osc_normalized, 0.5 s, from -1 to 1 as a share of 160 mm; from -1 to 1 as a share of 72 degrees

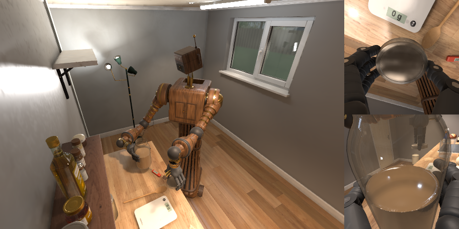R 563 -207 165, 20 98 0, 98 -20 0, 107, tips 0 -62 145, 23 63 147, 0 63 147, -23 63 147. L 727 89 164, 1 0 -100, -40 -92 0, 82, tips 0 50 145, 23 -44 147, 0 -49 146, -23 -43 147. Camera 1377 308 1034, -82 -29 -50, -33 94 -1

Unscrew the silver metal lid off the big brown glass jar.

[-0.406, -0.612, -0.004, 0.001, 0.004, 0.011, -0.47, 0.000, 0.000, 0.000, 0.000, 0.000, 0.000, 0.000, 0.000, 0.000, 0.000, 0.000, 0.000, -0.035, 0.092, -0.570, 0.004, 0.008, -0.209, -0.06, 0.000, 0.000, 0.000, 0.000, 0.000, 0.000, 0.000, 0.000, 0.000, 0.000, 0.000, 0.000]
